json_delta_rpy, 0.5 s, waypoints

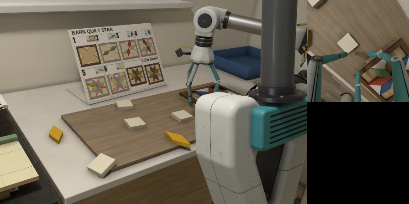R 546 -304 859, -1 -1 -100, 33 -94 0, 70, tips 0 -42 199, 36 21 199, -36 21 199. Base. Camera -221 446 1316, 74 -53 -41, -56 -83 7

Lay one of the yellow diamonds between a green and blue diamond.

{"arm": {"position": {"x": -112.2, "y": 165.6, "z": -13.8}, "rotation": {"roll": 0.4, "pitch": -0.4, "yaw": -5.9}, "thumb": {"thumb_x": 0.0, "thumb_y": -0.1, "thumb_z": 0.0}, "index": {"index_x": 0.3, "index_y": 0.5, "index_z": 0.0}, "middle": {"middle_x": -0.4, "middle_y": 0.4, "middle_z": 0.1}}, "base": {"forward": -0.1, "left": 0.1, "turn_left": 0.0}}
